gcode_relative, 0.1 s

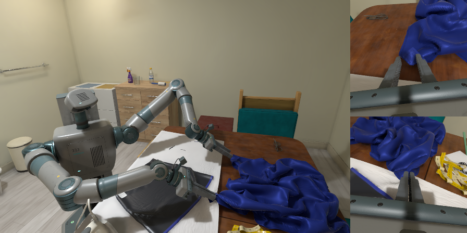R 661 436 815, 39 75 -54, 89 -46 0, 3. L 438 726 811, 39 71 -59, 87 -49 -1, 41. Camera 1193 13 1446, -83 41 -36, 46 89 -4

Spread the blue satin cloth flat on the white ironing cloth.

T1 G91 G1 X0.0 Y0.0 Z0.0 A0.0 B0.0 C0.0 S0.0
T2 G91 G1 X-6.1 Y-6.0 Z10.6 A-0.2 B0.4 C-2.1 S40.8
